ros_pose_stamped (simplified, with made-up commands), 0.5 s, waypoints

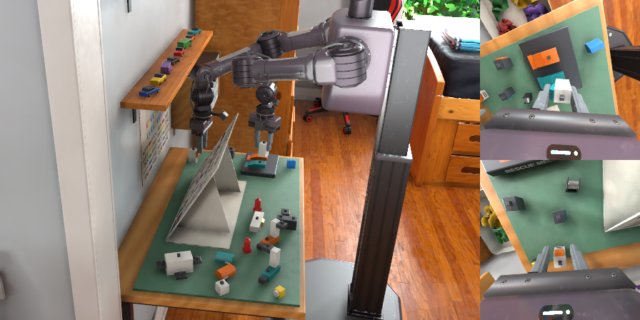R 570 -113 75, 0 0 -100, 6 100 0, 40. L 337 -116 112, 0 0 -100, -94 34 0, 38. Base. Camera 94 1689 954, 16 -88 -45, -98 -20 4
right_pose: {position: {x: 0.5704, y: -0.1133, z: 0.0746}, orientation: {x: -0.032, y: -1.000, z: 0.000, w: 0.001}}
right_gripper: {position: 0.0396}
left_pose: {position: {x: 0.3366, y: -0.1156, z: 0.1116}, orientation: {x: 0.574, y: -0.819, z: -0.001, w: 0.002}}
left_gripper: {position: 0.0378}
base: {forward: 0.0000, left: 0.0000, turn_left: 0.000}

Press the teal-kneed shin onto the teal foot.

right_pose: {position: {x: 0.5702, y: -0.1133, z: 0.0748}, orientation: {x: -0.031, y: -1.000, z: 0.000, w: 0.001}}
left_pose: {position: {x: 0.3488, y: -0.1143, z: 0.1007}, orientation: {x: 0.722, y: -0.692, z: 0.000, w: 0.001}}
left_gripper: {position: 0.0321}
base: {forward: -0.0001, left: 0.0000, turn_left: 0.000}
